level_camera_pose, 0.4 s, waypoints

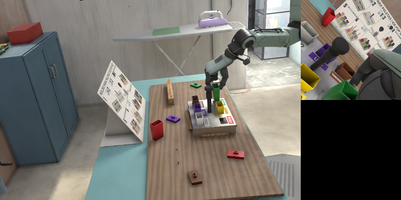R 241 583 1259, 0 98 21, -100 0 3, 12, tips 20 34 148, 21 77 150, 9 54 76, -13 52 68. Base. Camera 724, -5 44 90, 99 12 0
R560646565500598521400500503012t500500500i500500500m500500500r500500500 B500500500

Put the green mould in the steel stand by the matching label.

R561647565500598521400500503000t502514496i502487496r500499500
